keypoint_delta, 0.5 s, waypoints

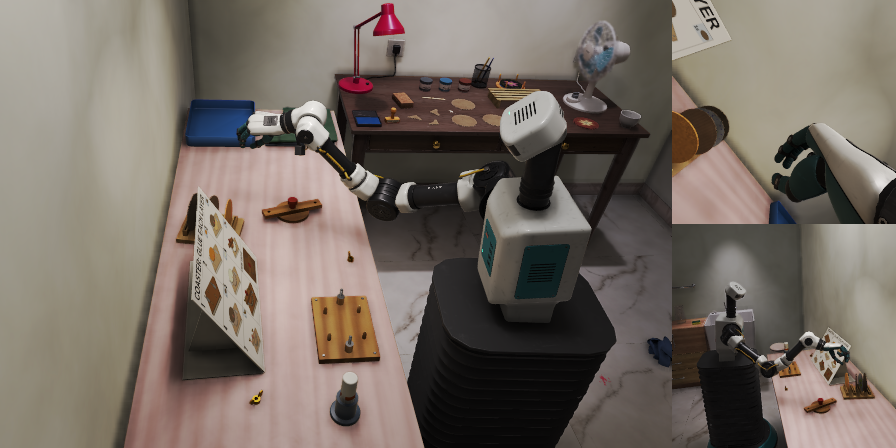R -190 814 1425, -46 80 40, -89 -40 -22, 13, tips 15 32 125, 24 61 126, 6 61 126, -10 40 66, -22 39 60. Base. Camera 1079, 5 61 79, 100 -8 0

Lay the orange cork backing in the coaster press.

R408558403574530460568547472t500500500i500500500r500500500l500500500
